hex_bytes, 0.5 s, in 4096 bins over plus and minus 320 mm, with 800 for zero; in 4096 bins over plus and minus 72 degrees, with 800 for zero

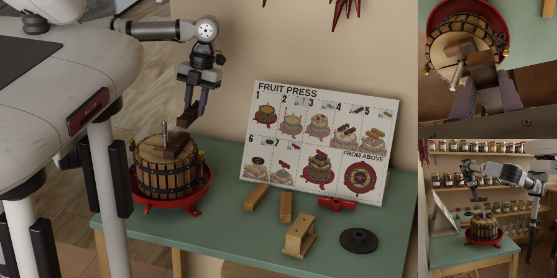R -61 833 1559, -18 97 -18, 90 9 -43, 29. Base. Camera 1113, -1 51 86, 100 3 0

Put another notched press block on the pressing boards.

79B5318277717FD7C1FFF800800800
